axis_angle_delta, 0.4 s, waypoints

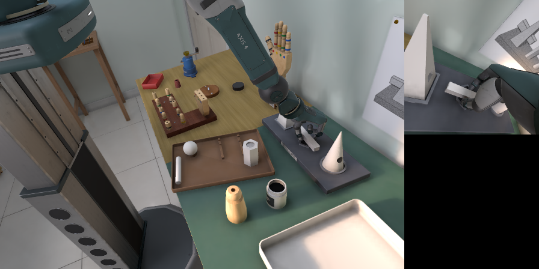R 699 1 40, 1 6 -100, 99 -11 0, 14, tips 15 27 124, 16 66 125, 6 45 66. Camera 434 -569 602, -8 76 -65, 98 -4 -17

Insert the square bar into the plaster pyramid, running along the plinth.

position: -0.1 0.1 -0.1; rotation: -0.57 -0.01 0.82 7.2; gripper: 1.5; thumb: 0.0 -0.1 0.0; index: 0.0 0.1 0.0; middle: 0.0 -0.1 0.5
